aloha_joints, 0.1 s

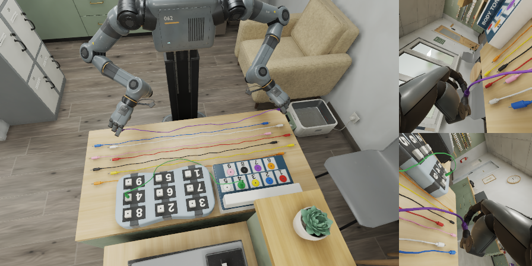R joints -12 53 -31 131 -24 -91 64, 427 -355 133, 7 -50 -86, 88 -37 29, 0, tips 16 34 107, 25 57 109, 6 44 64, -13 41 57. L joints -24 71 -22 129 -16 -75 75, 415 435 119, 8 51 -85, -91 -32 -28, 0, tips 16 -34 107, 25 -57 109, 6 -45 64, -13 -42 57. Torso joints 769. Base. Camera 1006 -110 945, -53 12 -84, 18 98 3
[-0.425, 1.241, -0.380, 2.258, -0.286, -1.309, 1.314, 0.00, 0.016, -0.034, 0.107, 0.025, -0.057, 0.109, 0.006, -0.045, 0.064, -0.013, -0.042, 0.057, -0.206, 0.917, -0.540, 2.286, -0.418, -1.585, 1.122, 0.00, 0.016, 0.034, 0.107, 0.025, 0.057, 0.109, 0.006, 0.044, 0.064, -0.013, 0.041, 0.057, 0.769, 0.000, 0.000, 0.000]

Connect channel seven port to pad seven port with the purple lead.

[-0.294, 1.160, -0.328, 2.281, -0.112, -1.358, 1.333, 0.00, 0.018, -0.041, 0.104, 0.024, -0.050, 0.105, 0.006, -0.045, 0.063, -0.013, -0.042, 0.057, -0.045, 0.762, -0.518, 2.258, -0.334, -1.659, 1.159, 0.00, 0.018, 0.040, 0.104, 0.024, 0.050, 0.105, 0.006, 0.045, 0.064, -0.013, 0.041, 0.058, 0.769, 0.000, 0.000, 0.000]
